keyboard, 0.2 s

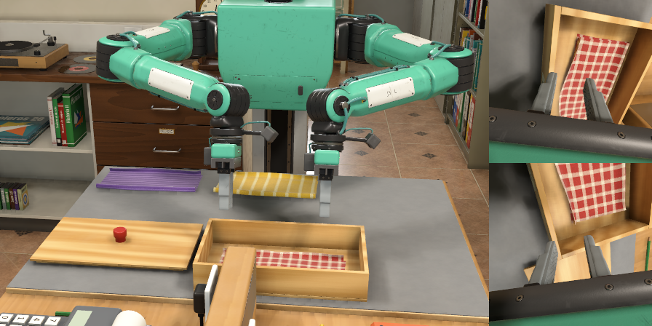R -40 594 1273, -2 94 -33, -11 -33 -94, 35. L 159 598 1246, -4 94 -33, -12 -33 -94, 35. Base. Camera 711, 0 37 93, 100 0 0

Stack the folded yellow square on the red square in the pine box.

R> a3 f1 w45 i3 L> a3 f1 w45 i3
